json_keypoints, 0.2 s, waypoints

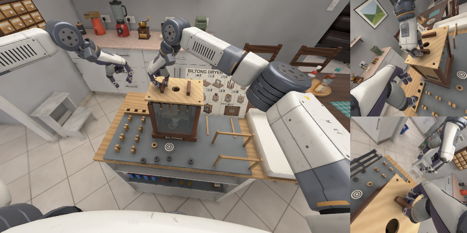R 606 116 341, 15 -20 -97, -1 98 -20, 10, tips 16 33 124, 23 58 125, 6 58 124, -9 35 65, -21 40 54. L 569 277 368, 0 0 -100, -77 64 0, 39, tips 15 -20 124, 23 -73 126, 6 -73 125, -10 -40 66, -22 -39 59. Base. Head 6 50. Camera 127 8 693, 64 7 -76, 11 -99 0
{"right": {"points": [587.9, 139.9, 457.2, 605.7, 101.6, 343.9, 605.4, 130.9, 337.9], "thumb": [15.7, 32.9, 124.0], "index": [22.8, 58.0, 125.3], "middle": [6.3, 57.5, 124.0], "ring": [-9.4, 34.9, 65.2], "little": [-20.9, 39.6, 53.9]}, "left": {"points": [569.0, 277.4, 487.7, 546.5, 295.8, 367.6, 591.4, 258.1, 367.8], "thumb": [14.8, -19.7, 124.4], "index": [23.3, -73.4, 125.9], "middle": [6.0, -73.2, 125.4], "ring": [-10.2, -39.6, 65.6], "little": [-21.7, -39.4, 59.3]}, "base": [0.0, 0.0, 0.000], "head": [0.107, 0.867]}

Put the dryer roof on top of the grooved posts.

{"right": {"points": [589.2, 142.7, 453.1, 605.4, 107.2, 339.1, 605.0, 126.7, 334.8], "thumb": [18.3, 60.4, 112.0], "index": [20.6, 43.8, 119.3], "middle": [5.4, 45.8, 118.1], "ring": [-9.5, 34.9, 65.4], "little": [-20.7, 39.4, 54.2]}, "left": {"points": [568.6, 277.7, 487.8, 546.2, 296.0, 367.8, 591.0, 258.3, 367.9], "thumb": [14.9, -19.8, 124.4], "index": [23.3, -73.6, 125.9], "middle": [6.0, -73.1, 125.4], "ring": [-10.3, -39.7, 65.5], "little": [-21.5, -39.4, 59.4]}}
